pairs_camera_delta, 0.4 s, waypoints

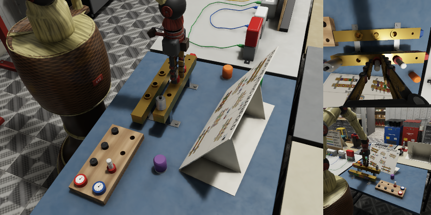R 52 -116 1082, 7 67 74, 39 -70 60, 26. Base. Camera 859, -8 -68 -73

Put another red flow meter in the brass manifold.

position x=+0 y=+2 z=+2 rotation rx=-0.1 ry=+0.0 rz=+0.0 grip=-26
